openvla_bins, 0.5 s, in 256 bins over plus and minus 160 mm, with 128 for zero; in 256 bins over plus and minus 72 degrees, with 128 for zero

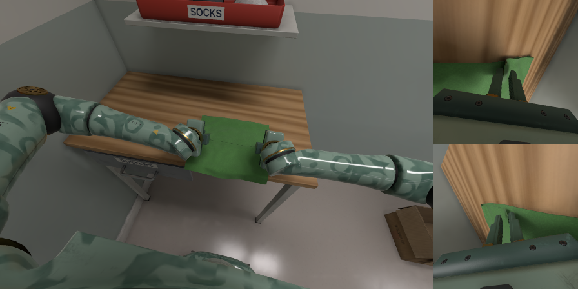R 174 2 585, 13 -15 98, -14 98 17, 14. L -56 -36 612, 14 -14 98, 14 -98 -16, 14. Base. Head 11 54. Camera 1300, 0 -58 -81

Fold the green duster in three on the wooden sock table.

128 127 124 129 128 128 43 128 127 124 128 128 128 43 128 128 128 128 128
